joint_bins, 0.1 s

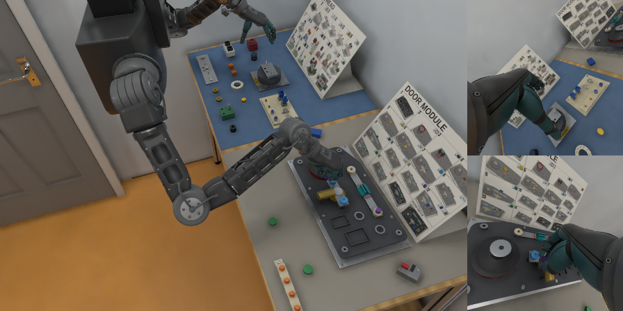R joints 15 38 -19 109 15 -81 45, 554 -323 122, 1 -1 -100, 94 -34 2, 8, tips 15 34 124, 24 57 125, 6 57 125, -10 42 56. L joints 6 42 -2 142 41 -96 25, 417 252 254, 0 0 -100, -98 20 0, 96, tips 15 12 123, 21 -106 124, 4 -106 125, -13 -107 122. Torso joints 466. Base. Camera 264 -1008 1097, 0 64 -77, 99 -10 -8

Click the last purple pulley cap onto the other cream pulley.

140 118 121 113 123 131 127 0 128 128 128 128 128 128 128 128 128 128 128 128 128 128 128 128 128 128 128 255 128 128 128 128 128 128 128 128 128 128 128 128 128 128 128 128
